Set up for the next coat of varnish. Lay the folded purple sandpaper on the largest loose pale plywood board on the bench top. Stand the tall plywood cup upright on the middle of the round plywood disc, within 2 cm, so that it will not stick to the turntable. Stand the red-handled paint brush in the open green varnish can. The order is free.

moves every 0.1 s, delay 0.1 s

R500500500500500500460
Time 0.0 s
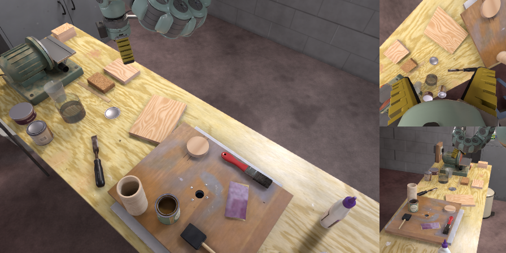C553 R448631425501600500541499409087e479584401

R503504494499502499460
R507509486499504498460
R512514477498507497500e518510496
R515518470497509497460e522516497
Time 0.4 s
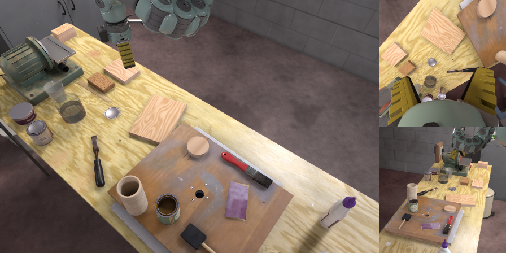C553 R450633421503600499537498407083e481584400

R519521465497511496464e524516497
R522523461497512495500e526516498
R526522460497513495500e527516499
R530518461497513494500e528514501
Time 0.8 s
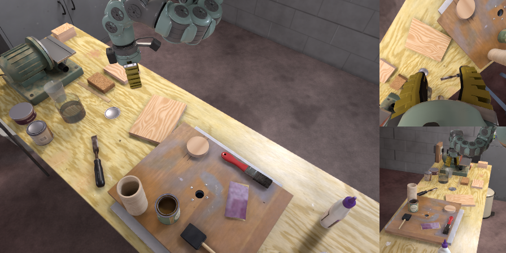C553 R458643406509599494521492402053e491591399

R536515463497514494500e529512502
R539512465497514494500e531509504
R542509468497513494500e531508506
R543507470497513493500e530506508
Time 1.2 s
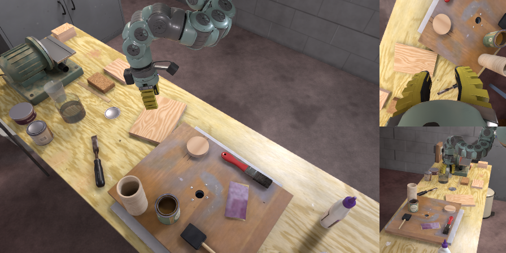C553 R474649390516598488500488401045e504596400

R545505472498513493500e529505509
R546503473498512493500e528504510
R547503475498512493500e527504512
R548504478499513493500e525506514
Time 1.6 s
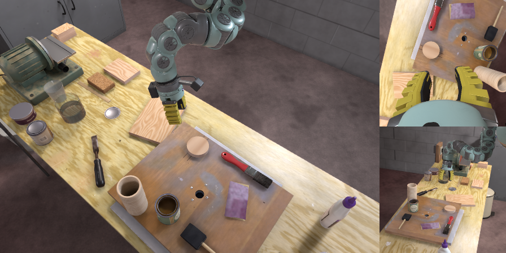C553 R493651379523596483481487403045e516599403

R549505481499514492500e524505515
R550507483499514491500e522506516
R551509486500515490500e520507517
R551510489500515490500e518509519
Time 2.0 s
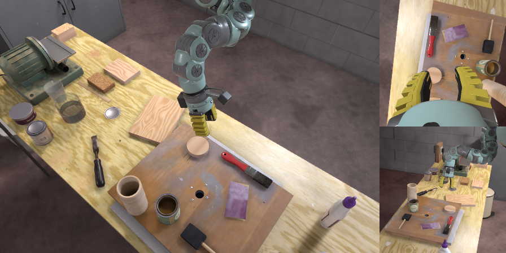C553 R514654370530593477461490409045e527601409

R546510493500515490500e515509519
R540511497500513491500e512509518
R530509499500511492500e508508515
R522507500500508494500e505507512
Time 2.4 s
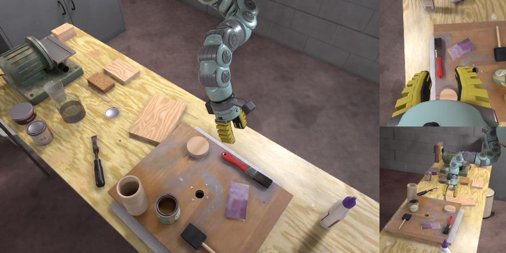C553 R533658368537588471442497418045e533605417

R513504500500505497500e503505507
hold
hold
hold
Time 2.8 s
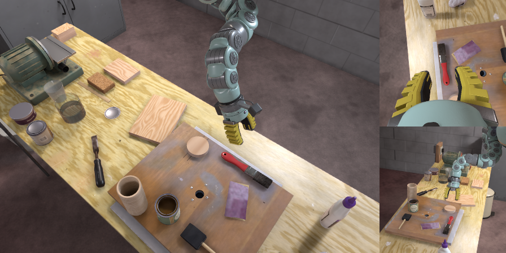C553 R538659368539587469437500422045e535607420

hold
R500501500
R500505500e500505500
R500512500e500512500
R500520500e499519500
R500525500e499522500
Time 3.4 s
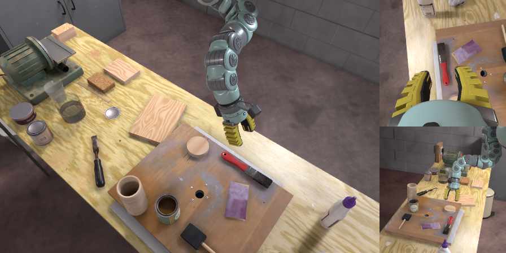C553 R538662368539587469437500422045e535609420

R499523500e499522500
R499520500e500520500
R500520500e500520500
R500520500e500520500
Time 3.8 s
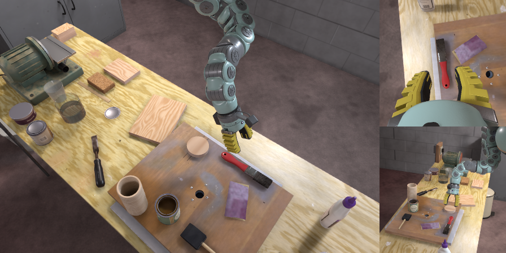C553 R538672368539587469437500422045e534618420

R500519500e500519500
R500518500e500518500
R500517500e500518500
R499517500e500518500
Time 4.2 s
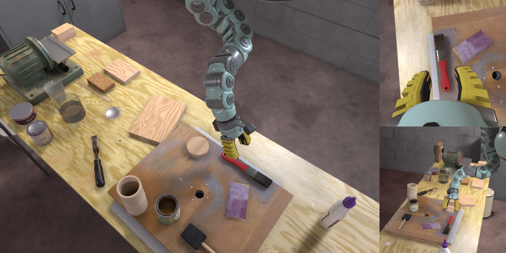C553 R538680368539587469437500422045e534627420

R500513500e501516500
R500507500e501510500
hold
hold
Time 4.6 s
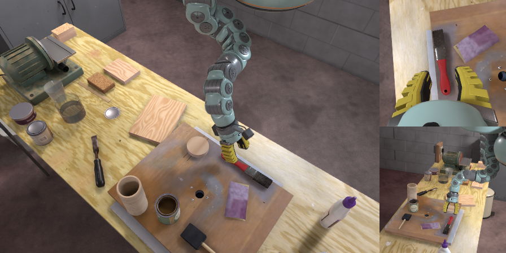C553 R538686368538587469437500422045e535633420

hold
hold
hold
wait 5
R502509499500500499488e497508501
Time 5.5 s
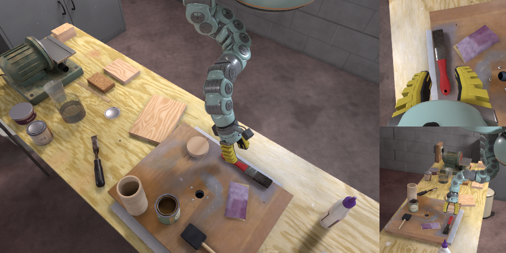C553 R538686368539587469437500422045e535633420

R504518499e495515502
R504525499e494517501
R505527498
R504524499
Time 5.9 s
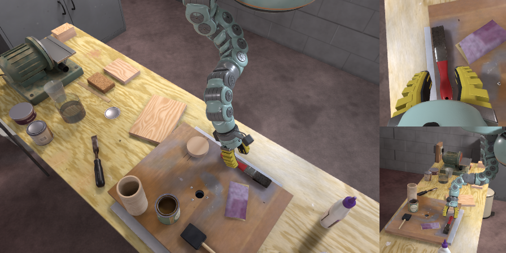C553 R539694367539587469437501422043e533638420

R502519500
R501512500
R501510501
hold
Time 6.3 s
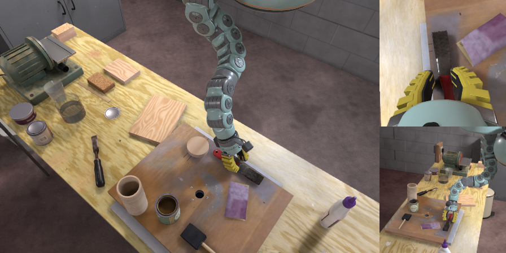C553 R540700366539586468437499422033e532642420

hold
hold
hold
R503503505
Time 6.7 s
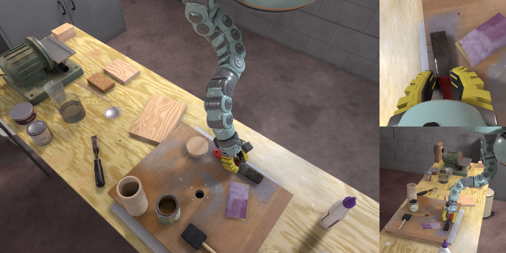C553 R540700366539586467437499422032e531642420

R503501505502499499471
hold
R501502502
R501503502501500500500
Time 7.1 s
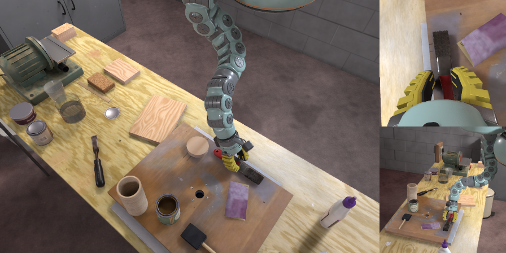C553 R540699366540586468437500422033e532642420

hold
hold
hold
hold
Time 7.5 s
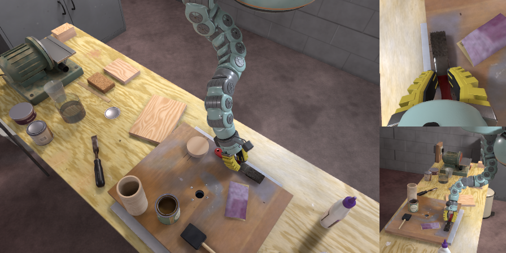C553 R540699366539586468437500422020e532642420

R501504502501500500492
R501502502501499500494
R501497502501499500494
R501486501500500500495
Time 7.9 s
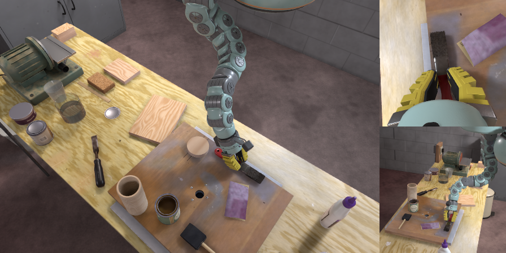C553 R540699367539586468437500422017e532641420

R501477500500500500500
R501477500500500500495
R501483500
R500491500
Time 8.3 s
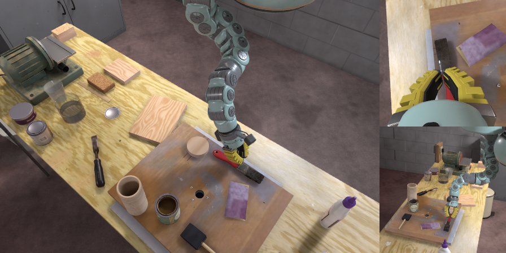C553 R541690367539586468437500422004e534637420

R500497500
hold
R500500500500500500540
R496500501500499500540
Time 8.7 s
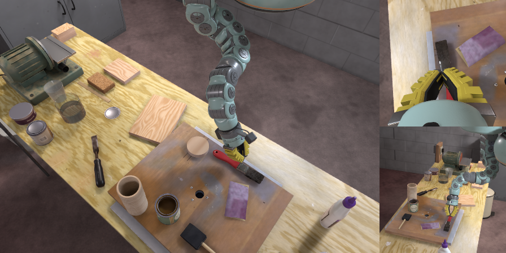C553 R540689367539586468437500422000e535636420

R493501502500497500540
R489503503500496500540
R487506503500495500540
R487510503501495500533
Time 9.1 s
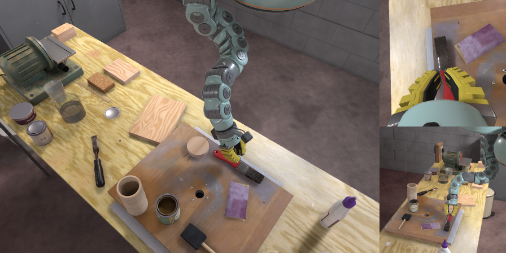C553 R537690368540586470441500420013e533637420

R488515502501495500500
R491517502500496500500
R494517501500498500500
R498515501
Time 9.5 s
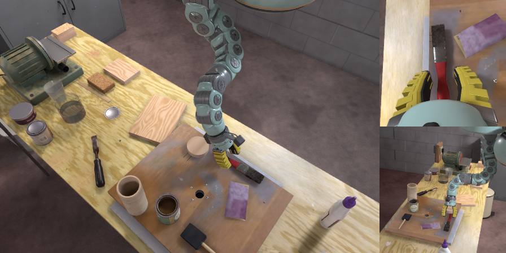C553 R533696369542586473446500416043e528641418

R499512500
R499509500500500501500
R499507500
hold
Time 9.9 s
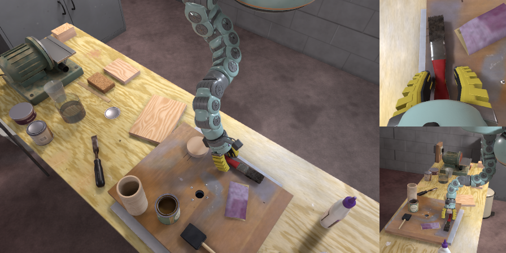C553 R532701368542587473446500416043e526644418

hold
hold
R501501500500499500490
R501501500500499500490
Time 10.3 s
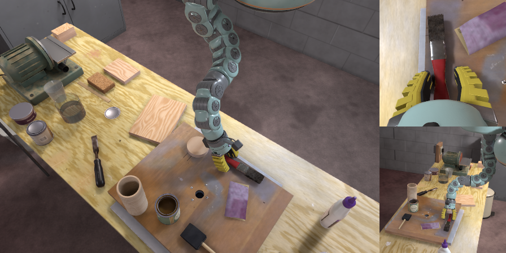C553 R532701368542587473446500416043e526644418

R500501500500500500490
hold
hold
R500501500500500500466
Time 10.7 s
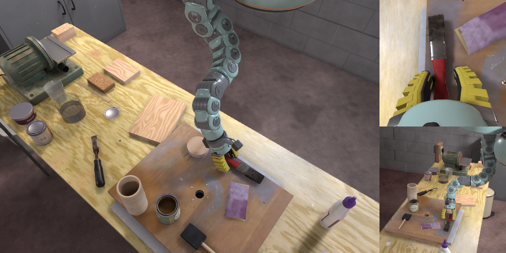C553 R532701368543587474447501415039e526644418

hold
hold
hold
R501499502
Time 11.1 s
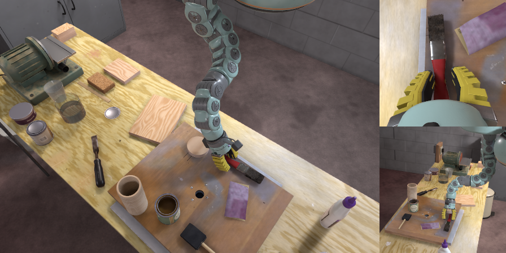C553 R532701368543586474447501415031e526644417

R502499504500500500508
R503499503500500500490
R501500501500500500492
R500497500500500500492
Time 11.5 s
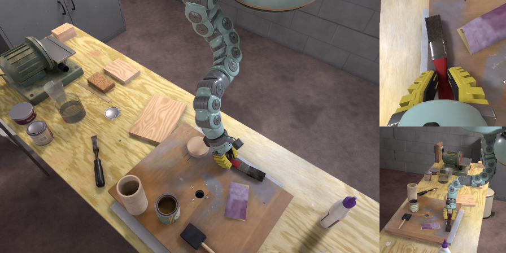C553 R533701369543586474447501415018e527644418

R500491500500500500492
R501484499500500500491
R500477499500500500491
R501475499500500500492
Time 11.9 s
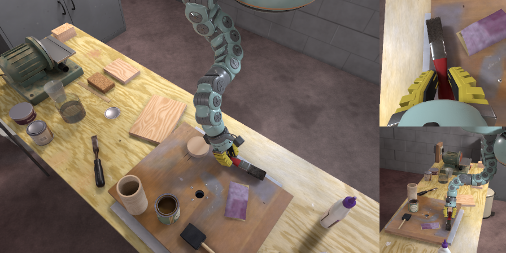C553 R533696369542587474447500416019e528642419

R501479500500500500492
R501487500500500500492
R500494500500500499493
R500499500500500500494
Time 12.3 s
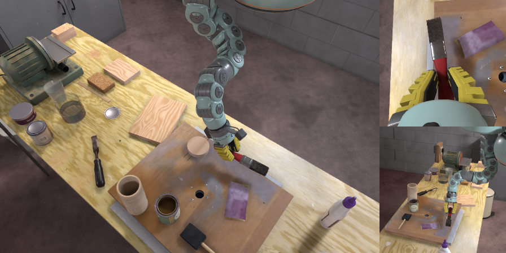C553 R533688370543587474446501416018e530637419

R500500499500500500494
R500500500500500500494
hold
hold
